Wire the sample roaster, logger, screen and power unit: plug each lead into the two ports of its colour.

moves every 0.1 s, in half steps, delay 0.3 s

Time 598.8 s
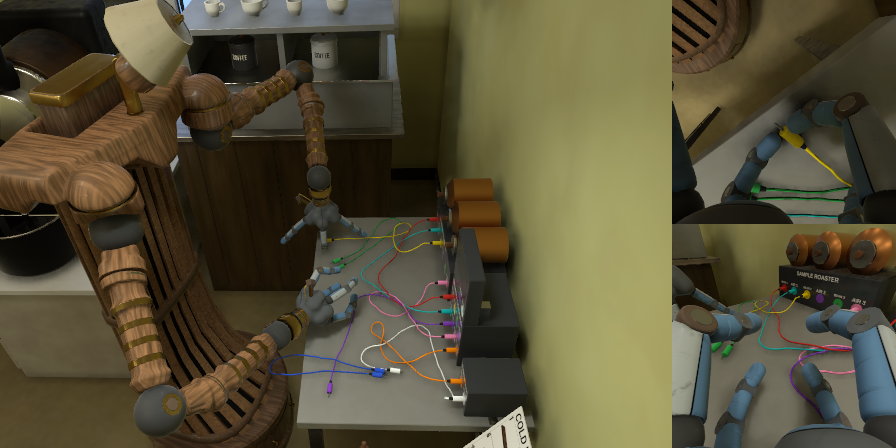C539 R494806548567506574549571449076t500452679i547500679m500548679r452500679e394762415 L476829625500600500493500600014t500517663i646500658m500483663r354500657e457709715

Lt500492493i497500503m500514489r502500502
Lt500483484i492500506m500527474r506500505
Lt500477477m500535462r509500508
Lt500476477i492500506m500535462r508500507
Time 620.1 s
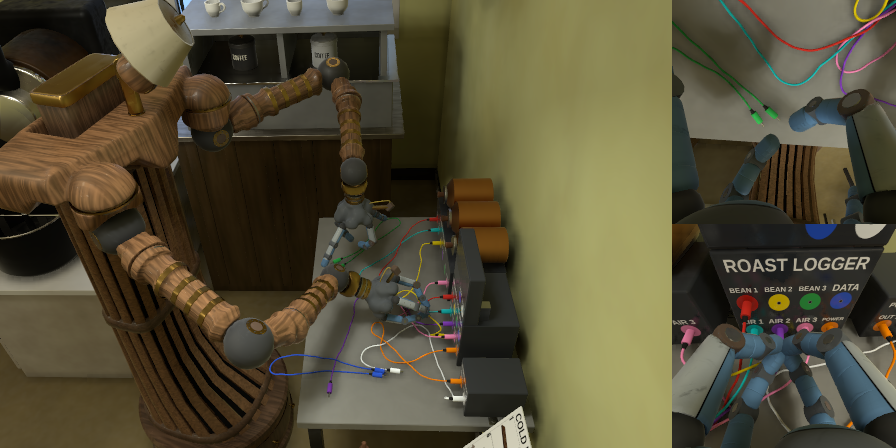C539 R552804519591541492465564432002t500486674i509499673m499508678r491498673e443735439 L505796584500600500574500432023t500521662i644500659m500479663r354500657e488693682

Rt500517491i479501485m501475481r521501485
Rt500531479i460501465m500457459r540501465
Rt500531475i457502458m500455452r543501458
Rt500523482i464502468m499463463r534501469
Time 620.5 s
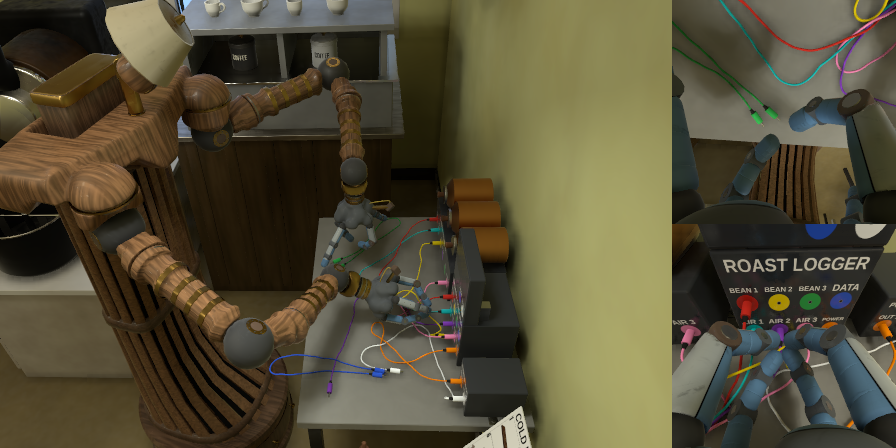C539 R552804519591541492465564432006t500481676i515497675m501508677r486500675e443735439 L505796584500600500574500432023t500521662i644500659m500479663r354500657e488693682

Rt500517487i471501477m498469472r527501477
Rt500512492i478501484m497476480r520500484
Rt500506495i486501490m498484487r513500490
Rt500501499i493500496m499492494r506500496
Rt500495502i501500501m499500500r498500502
Rt500493504i505500504m500505503r494500504
Rt500494503
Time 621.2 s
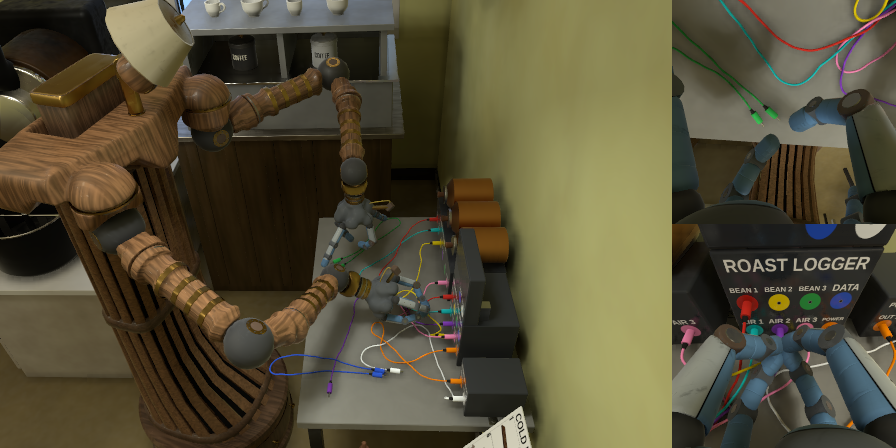C539 R552804519591541492465564432000t500487673i512496673m502505674r489498672e443735439 L505796584500600500574500432023t500521662i644500659m500479663r354500657e488693682

Rt500507497i490501494m500489493r510500494
Rt500524485i467502475m500467473r533500476
Rt500535473i455502455m500454451r545500456
Rt500529477i460502461m499459457r539501462
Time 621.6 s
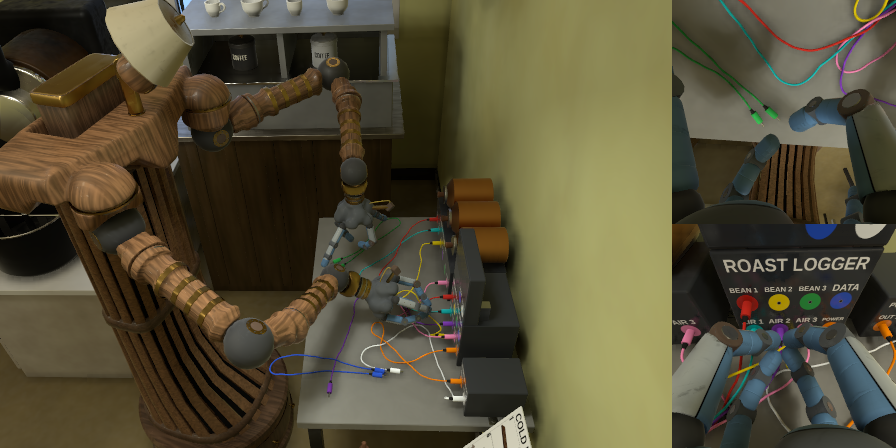C539 R552804519591541492465564432008t500481677i516495676m501509677r484498675e443735439 L505796584500600500574500432023t500521662i644500659m500479663r354500657e488693682

Rt500522483i466501470m498466467r532500471
Rt500517487i473501478m498473475r525500479
Rt500512492i480501485m497479483r519500486
Rt500506495i487501491m498487490r512500492
Rt500501499i494501497m498494496r505500498
Rt500495502i502501502m499503502r497500503
Rt500494503i505501504m499505504r494500504
Ri504501503m499504503
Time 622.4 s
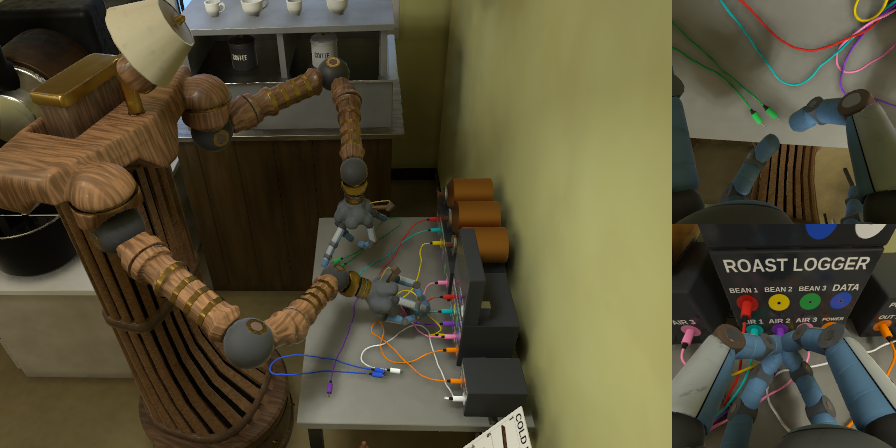C539 R552804519591541492465564432000t500486674i512494673m502504674r490497672e443735439 L505796584500600500574500432023t500521662i644500659m500479663r354500657e488693682

Rt500506497i491501495m500491494r508500495
Rt500523486i469501477m500468474r531500477
Rt500534474i455501457m500455453r545501457
Rt500528478i461501463m499460459r539501463
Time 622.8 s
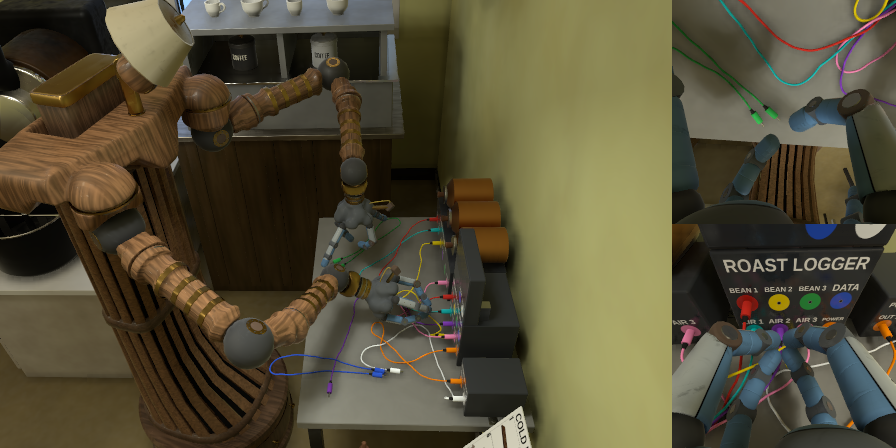C539 R552804519591541492465564432008t500481677i516495676m501509677r485497676e443735439 L505796584500600500574500432023t500521662i644500659m500479663r354500657e488693682

Rt500522484i467501472m498467469r532500472
Rt500517488i474501479m499474477r525500479
Rt500511492i481501486m499481484r518500486
Rt500506496i488501492m500488491r511500492
Rt500500499i496501498m500496497r504500498
Rt500495502i504501503m500504503r496500503
Rt500494502i505501503m500505503r495500503
Rt500496502
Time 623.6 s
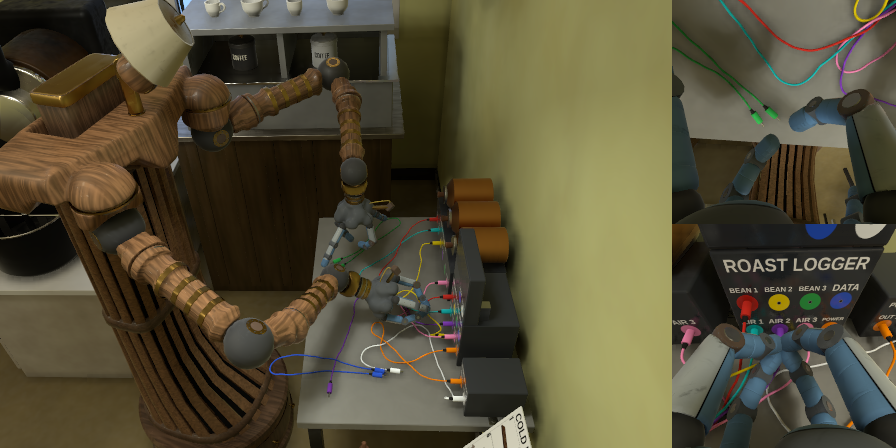C539 R552804519591541492465564432000t500486674i512494673m501504673r489496672e443735439 L505796584500600500574500432023t500521662i644500659m500479663r354500657e488693682

Rt500507497i489501494m499489494r510501495
Rt500523487i468502477m499467475r532501478
Rt500534475i455502458m500455454r545501458
Rt500529478i460502463m500459458r540501462
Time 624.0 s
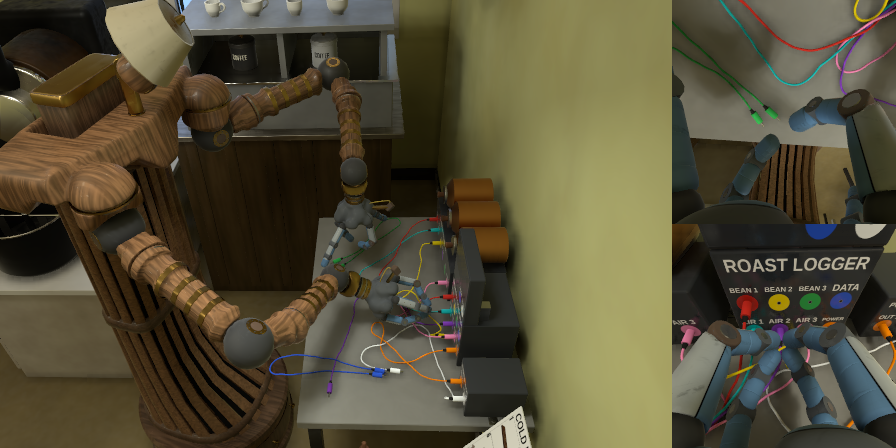C539 R552804519591541492465564432008t500480676i516495676m501509676r485496675e443735439 L505796584500600500574500432023t500521662i644500659m500479663r354500657e488693682

Rt500523483i467501471m499466468r533501471
Rt500517488i473501479m499473476r526500479
Rt500511492i481501486m499480484r519500486
Rt500506495i488500492m500487490r512499492
Rt500500499i496500498m501495497r504499498
Rt500495502i504500502m501504502r496500502
Rt500495502i505501503m500506503r495500503
hold
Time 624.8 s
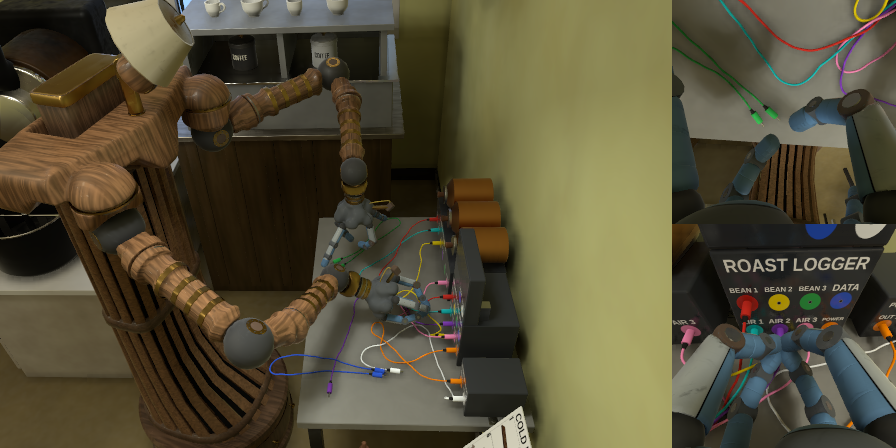C539 R552804519591541492465564432000t500486674i512494673m501504674r490496673e443735439 L505796584500600500574500432023t500521662i644500659m500479663r354500657e488693682

Rt500504498i494502497m500494496r506501497
Rt500520488i471502480m500471478r529502480
Rt500533477i456502461m499455458r544502461
Rt500530477i458502461m499457457r542502460
